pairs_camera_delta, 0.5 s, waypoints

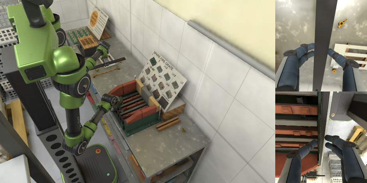R -163 128 1482, -16 47 87, -81 44 -39, 19, tips 0 -18 145, 12 18 146, -12 18 147. L -304 -264 1869, 1 73 68, -47 -60 65, 30, tips 0 24 144, 12 -23 146, -12 -23 146. Base. Camera 1247, 1 -70 -71

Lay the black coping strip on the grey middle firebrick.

R: position x=+0 y=-35 z=-36 grip=+7 thumb thumb_x=+0 thumb_y=-3 thumb_z=+0 index index_x=+0 index_y=+3 index_z=+0 middle middle_x=+0 middle_y=+3 middle_z=+0 | L: position x=+21 y=-42 z=-71 rotation rx=+0.5 ry=+2.9 rz=+3.0 grip=-15 thumb thumb_x=+0 thumb_y=-20 thumb_z=-7 index index_x=+0 index_y=+17 index_z=-6 middle middle_x=+0 middle_y=+17 middle_z=-6 | base forward=+0 left=+0 turn_left=+0.0
